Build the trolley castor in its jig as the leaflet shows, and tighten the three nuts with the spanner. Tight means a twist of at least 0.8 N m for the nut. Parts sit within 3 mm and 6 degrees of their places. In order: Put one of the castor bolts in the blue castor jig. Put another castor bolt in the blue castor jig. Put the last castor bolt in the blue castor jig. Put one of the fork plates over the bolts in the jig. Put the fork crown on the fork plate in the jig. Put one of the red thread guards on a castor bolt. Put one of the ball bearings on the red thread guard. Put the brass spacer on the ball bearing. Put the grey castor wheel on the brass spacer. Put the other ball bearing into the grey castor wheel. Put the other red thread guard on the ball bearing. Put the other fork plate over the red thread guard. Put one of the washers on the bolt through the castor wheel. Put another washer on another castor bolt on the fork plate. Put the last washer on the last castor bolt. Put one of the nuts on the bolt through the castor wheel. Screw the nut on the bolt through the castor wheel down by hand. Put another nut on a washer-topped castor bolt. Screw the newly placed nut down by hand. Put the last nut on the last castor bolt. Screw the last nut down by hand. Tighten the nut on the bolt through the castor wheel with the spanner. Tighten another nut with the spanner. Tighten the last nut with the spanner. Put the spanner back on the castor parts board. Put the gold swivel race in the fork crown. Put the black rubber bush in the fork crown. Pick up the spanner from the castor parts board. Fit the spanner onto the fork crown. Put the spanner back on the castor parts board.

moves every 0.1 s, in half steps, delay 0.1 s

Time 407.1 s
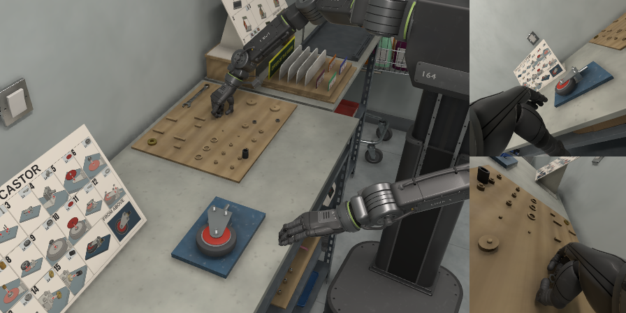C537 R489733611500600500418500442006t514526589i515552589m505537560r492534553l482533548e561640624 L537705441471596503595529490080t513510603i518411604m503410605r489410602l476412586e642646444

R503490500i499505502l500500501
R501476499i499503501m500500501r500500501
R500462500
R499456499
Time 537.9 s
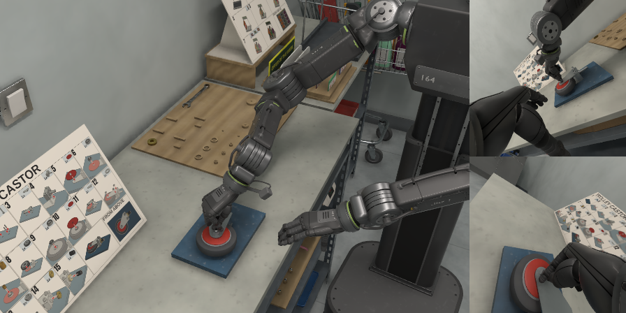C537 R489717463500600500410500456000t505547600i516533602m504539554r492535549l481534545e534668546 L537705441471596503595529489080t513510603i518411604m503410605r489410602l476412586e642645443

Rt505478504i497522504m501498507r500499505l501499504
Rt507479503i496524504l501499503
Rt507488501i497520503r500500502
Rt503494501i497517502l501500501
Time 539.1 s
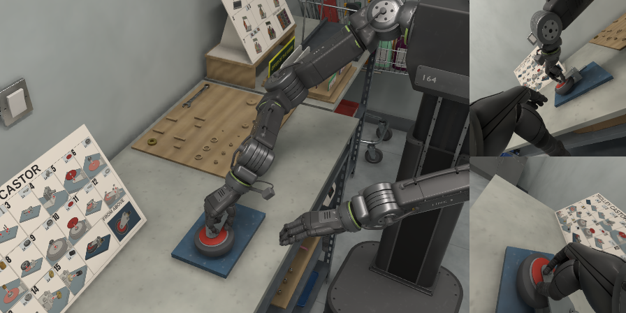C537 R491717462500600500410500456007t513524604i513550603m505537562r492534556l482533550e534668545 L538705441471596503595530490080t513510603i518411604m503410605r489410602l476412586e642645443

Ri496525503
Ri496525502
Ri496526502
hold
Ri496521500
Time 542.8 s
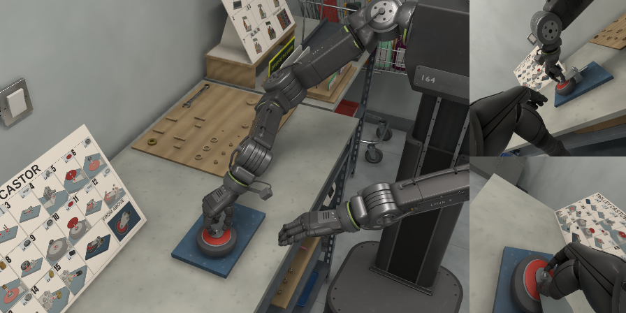C537 R489717462500600500410500456010t512524605i512557606m505537562r492534556l482533550e534668546 L537705441471596503595529490080t513510603i518411604m503410605r489410602l476412586e642645443

hold
Ri499497499
hold
hold
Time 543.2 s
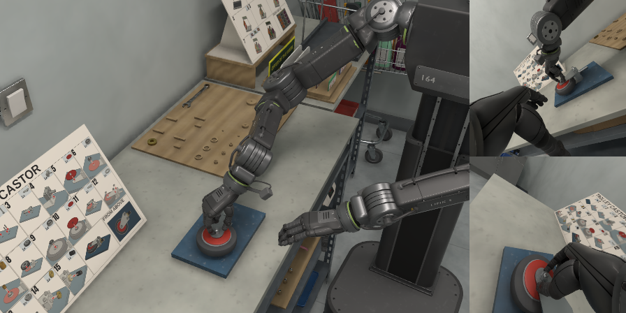C537 R489717463500600500410500456010t512524605i512555606m505537562r492534556l482533550e534668546 L537705441471596503595529490080t513510603i518411604m503410605r489410602l476412586e642645443

hold
hold
hold
hold
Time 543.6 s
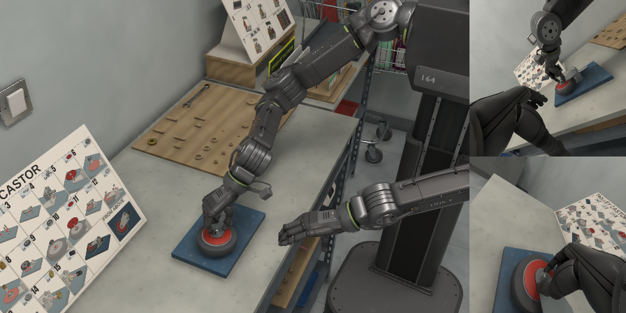C537 R489717462500600500410500456009t512524605i513555605m505537562r492534556l482533550e534668546 L537705441471596503595529490080t513510603i518411604m503410605r489410602l476412586e642645443

hold
Ri499498499
hold
hold
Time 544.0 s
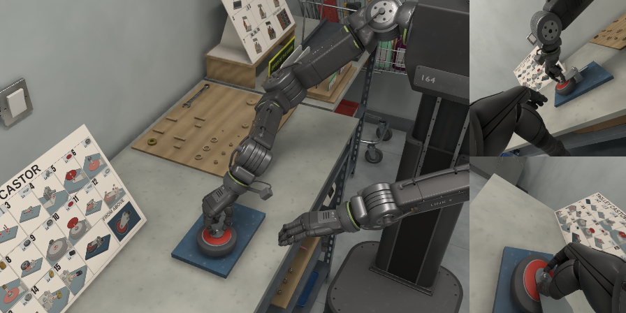C537 R489717462500600500410500456009t512524605i513555605m505537562r492534556l482533550e534668546 L537705441471596503595529490080t513510603i518411604m503410605r489410602l476412586e642645443

hold
hold
Rt500496500i499502500
R500500500i499503500
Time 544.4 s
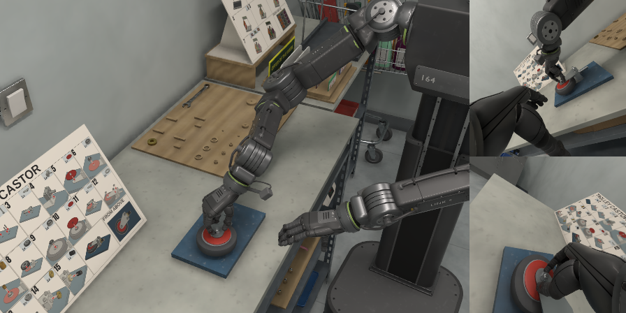C537 R489717462500600500410500456009t512524605i513555605m505537562r492534556l482533550e534668546 L537705441471596503595529490080t513510603i518411604m503410605r489410602l476412586e642645443

R497500500t500496500
R496498498i500502500
R494498500i500503500
R494498500i500502500
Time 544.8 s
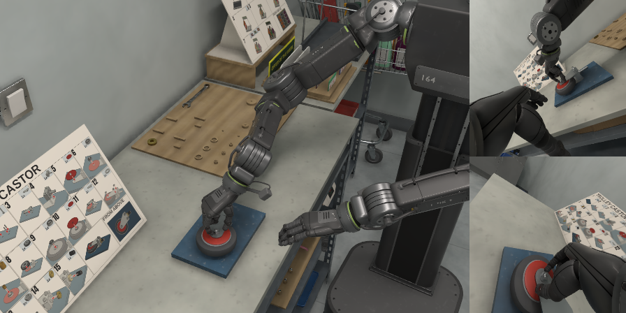C537 R489717462500600500410500456014t512520605i512557605m505537562r492534556l482533550e534668545 L537705441471596503595529490080t513510603i518411604m503410605r489410602l476412586e642645443

R496498501t501500499
hold
hold
R501498501
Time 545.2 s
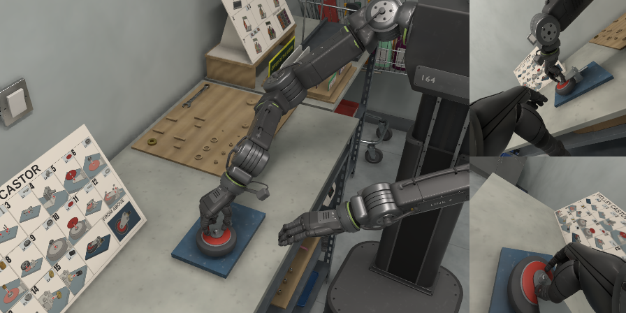C537 R488717462500600500410500456016t513519604i512559605m505537562r492534556l482533550e534668545 L537705441471596503595529490080t513510603i518411604m503410605r489410602l476412586e642645443

Rt500501500
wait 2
Rt499502500i500498500
Rt500503500i501496500
Rt501515496i502485496m500500498r500500498l500500499
Rt503527490i504474490m500500497l501500498
Rt503527489i504475489r500500497
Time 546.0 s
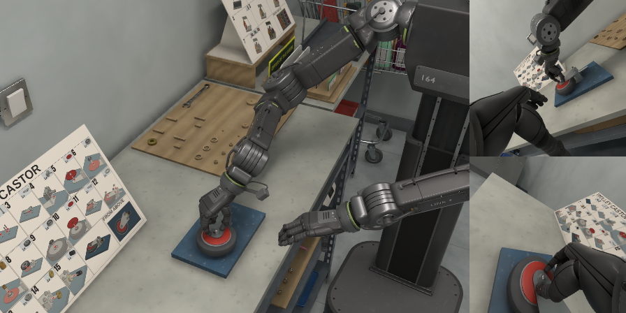C537 R487717462500600500410500456007t513525603i514553604m505537562r492534555l482533550e534668545 L537705441471596503595529490080t513510603i518411604m503410605r489410602l476412586e642645443

R503496503t502518494i502485494m500500497l501500498
Rt499505499i500495499r500500498l501500498
Rt497490504i499507503m500500497r500500498l500500498
R501498507t497485504i498512503r500500498l500500498
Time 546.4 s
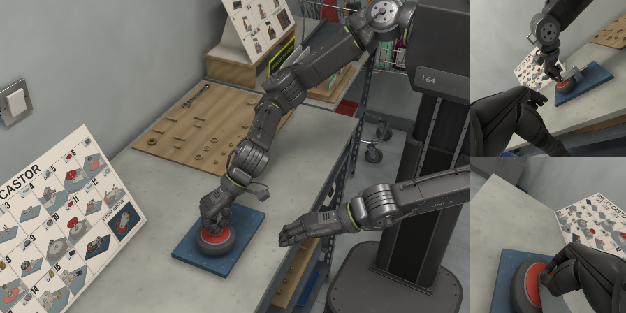C537 R488717461500600500410500455000t516538600i515543602m505537558r492534552l483533547e534668545 L537705441471596503595529490080t513510603i518411604m503410605r489410602l476412586e642645443

Rr500501499l500501499
Rt498496501i498503501m500500502r500501501l500500501
Rt499498501i499502501m500500503r500500503l500500502
Rt500498501m500500503l500499502
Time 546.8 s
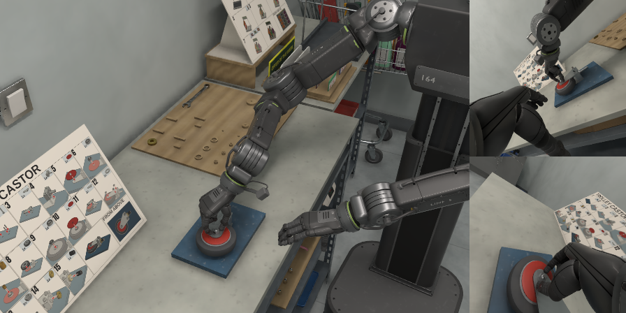C537 R487717463500600500410500456008t513525604i513554605m505537557r492534551l482534546e534668545 L537705441471596503595529489080t513510603i518411604m503410605r489410602l476412586e642645443

Ri500502500m500500504
Rt500498500m500499503r500500502l500500501
Rt500498500m500500502l500500501
Rm500500501l500500502
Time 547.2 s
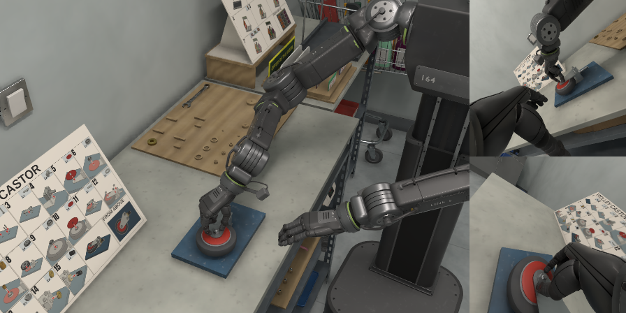C537 R488717462500600500410500456010t513523604i513556605m505536561r492534554l482533548e534667545 L537705441471596503595529490080t513510603i518411604m503410605r489410602l476412586e642645443

Rr500500501
Rt500501500i500498500
Rt500504500i500495500
hold
Rt500504500i500495500
Rt500504500i500500499
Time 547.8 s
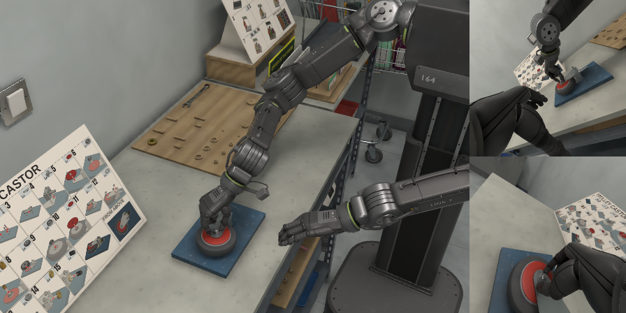C537 R488717462500600500410500456007t513525604i513553606m505536562r492534555l482533550e534668545 L537705441471596503595529490080t513510603i518411604m503410605r489410602l476412586e642645443

Rt500504499i501495498
Rt501509497i502490497m500500498r500500498l500500498
Rt501514495i502485495m500500497
Rr500500497l501500498
Rt502512496i502488496m500500497l501501498
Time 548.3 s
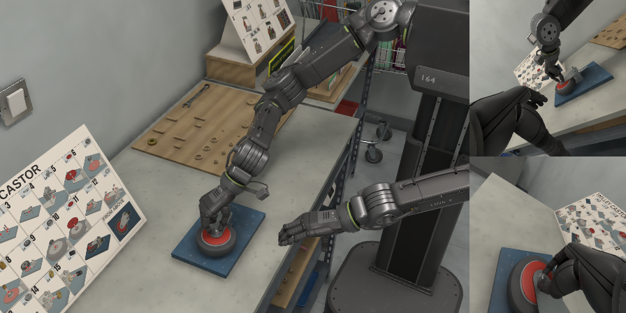C537 R488717462500600500410500456003t512527604i513550605m505536560r492534554l482533548e534668545 L537705441471596503595529490080t513510603i518411604m503410605r489410602l476412586e642645443

Rt502507498i501493498r499500498
Rt501506498i500495498m499500497r499500498l500500498
Rt501508498i500493498r499500498l500500498
Rt501510497i501491497r500500498
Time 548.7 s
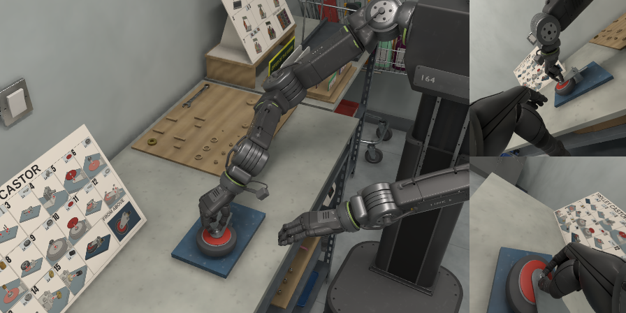C537 R487717463500600500410500456000t512529603i514547604m506537558r492534551l482533546e534667545 L537705441471596503595529489080t513510603i518411604m503410605r489410602l476412586e642645443

Rt502509497i502492497m500500497r500501498l501501498
Rt502504499i501496498r500501498
Rt502505499i501495498
Rt501507498i500493498m499501498r500501499l500501499
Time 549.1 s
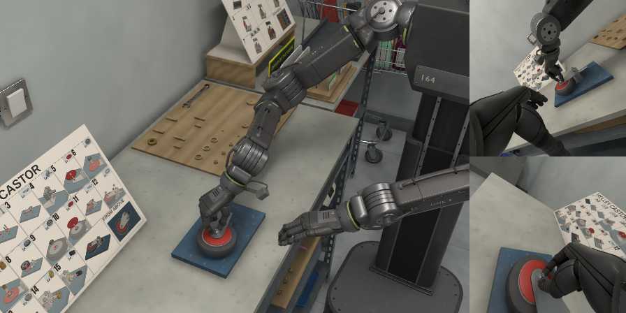C537 R487717463499600500410500456001t512529604i514547605m506537555r492535549l481534544e534667545 L537705441471596503595529490080t513510603i518411604m503410605r489410602l476412586e642645443

Rt502509497i501492497r500501499
Rt502510496i501490496
Rt502512496i501489496
hold
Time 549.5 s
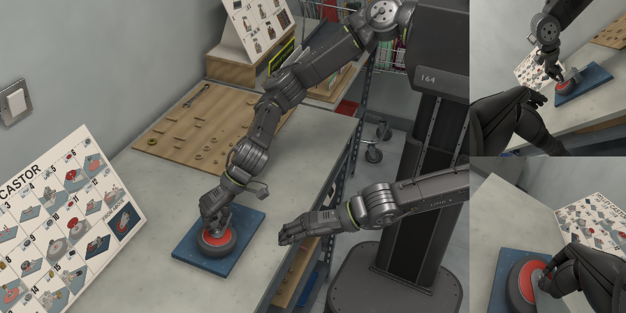C537 R487717463500600500410500456001t512529603i514547604m506538553r492536548l481535543e534667545 L537705441471596503595529490080t513510603i518411604m503410605r489410602l476412586e642645443

Rt502512496i502489496
Rt502513496i502488495r499501499
Rt502511497i502490496
Rt503513496i502488495
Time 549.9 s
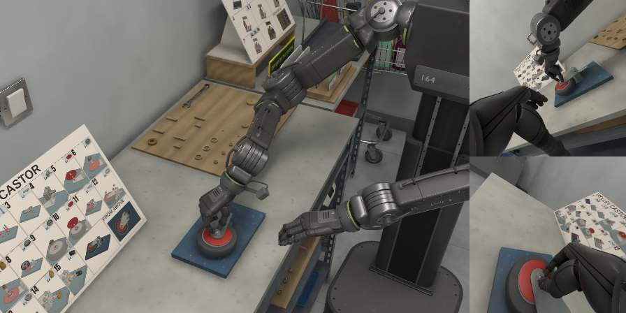C537 R487717463500600500410500456000t512530603i514546604m506538553r491536547l481535543e534667545 L537705441471596503595529490080t513510603i518411604m503410605r489410602l476412586e642645443

hold
Rt503515495i502486494
Rt501503498i501497498m500500501r500500501l500500501
Rt499495500i501505500m500500502r500499502
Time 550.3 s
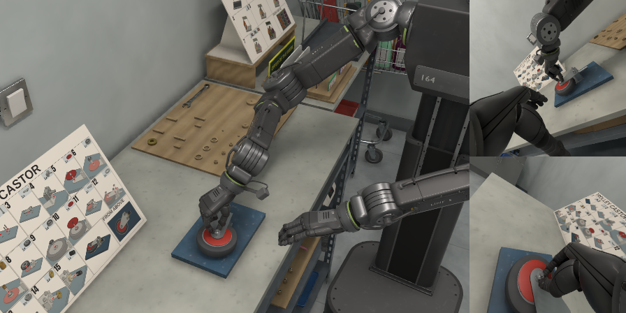C537 R487717463500600500410500456000t512530604i514546604m506538553r491537547l481535543e534667545 L537705441471596503595529490080t513510603i518411604m503410605r489410602l476412586e642645443

Rt498495500i503505500m500500502l500499502
Rt495499500i505502500m500500502r500499502
Rt492503500i507497500m500500502
Rt492505500i506495500l501500501
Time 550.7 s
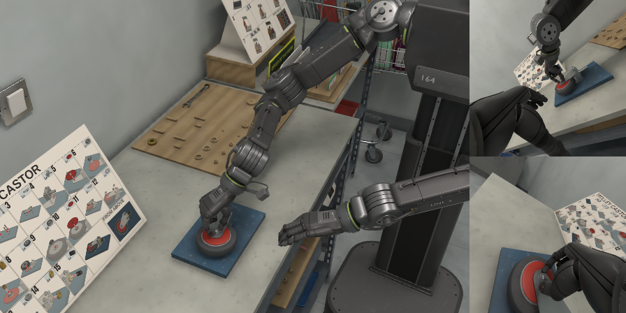C537 R488717462500600500410500456005t508526604i519550604m506538555r491535549l480534545e534668545 L537705441471596503595529490080t513510603i518411604m503410605r489410602l476412586e642645443

Rt497506500i503494500m500500501r500500501
Rt505509499i498491498m500500501
Rt511512498i494487496r500500501l500500501
Rt513513497i493485494m500500501
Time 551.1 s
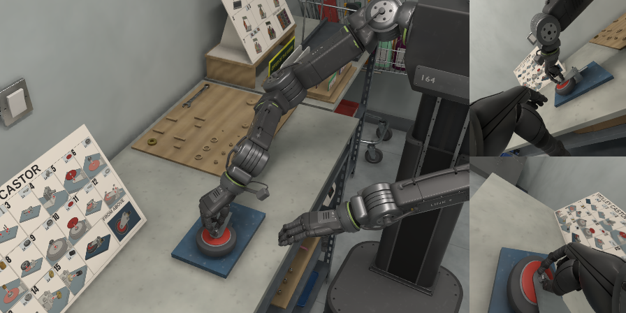C537 R488717462500600500410500456000t504532604i523544604m506538557r491535550l481534546e534668545 L537705441471596503595529490080t513510603i518411604m503410605r489410602l476412586e642645443

Rt514508498i495489495r500500501
Rt512508498i497493496
Rt508505498
Rt510505497i499498498
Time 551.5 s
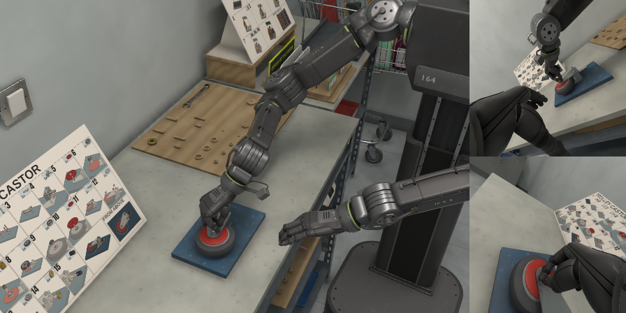C537 R488717462500600500410500456000t506539602i518535601m506538557r491535551l480534547e534668545 L537705441471596503595529490080t513510603i518411604m503410605r489410602l476412586e642645443

Rt512506497m500500501
Ri499497498
Rt509506497l501500501
hold
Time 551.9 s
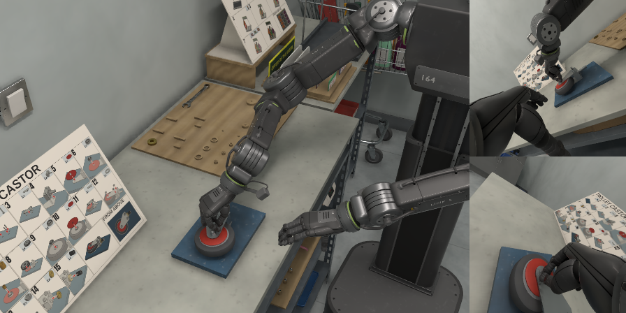C537 R488717463500600500410500456000t509540601i516533599m506538558r491535551l481534547e534668545 L537705441471596503595529489080t513510603i518411604m503410605r489410602l476412586e642645443

Rt509506497i500499500
Rt505488503i497515505
Rt505486503i497518505
Rt505487503i498517505
Rt504489503i501516505
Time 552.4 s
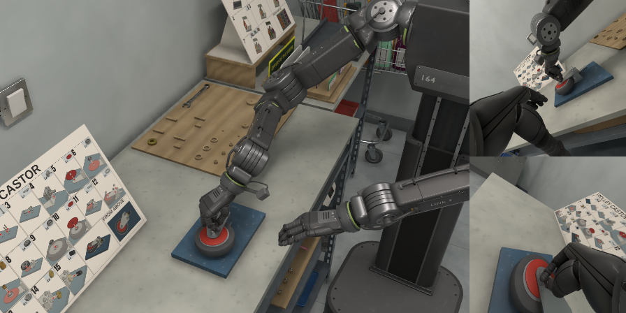C537 R488717462500600500410500456000t504537600i516535599m506538559r491535552l481534547e534668545 L537705441471596503595529490080t513510603i518411604m503410605r489410602l476412586e642645443

Rt501492504i505513506
Rt497499502i507509505
Rt496504501i507506504
Rt501507500i502501502
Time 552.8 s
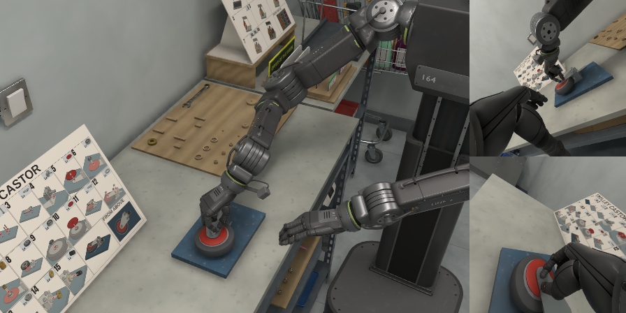C537 R488717462499600500410500456000t505528604i519540601m506538558r491535552l481534548e533667545 L538705441471596503595530490080t513510603i518411604m503410605r489410602l476412586e642645443

Rt509511499i497494499
Rt512513497i494488495
Rt514508498i496491496
Ri498493497
